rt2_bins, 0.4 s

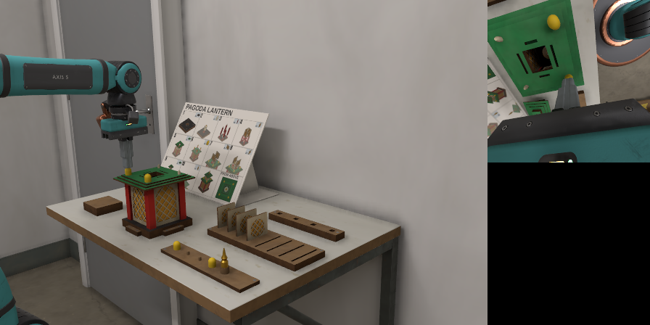R 398 148 176, 0 0 -100, -98 -22 0, 0. Camera 22 -1142 502, 48 84 -25, 87 -50 -2

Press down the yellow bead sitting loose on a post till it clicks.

0 128 128 125 128 128 128 255
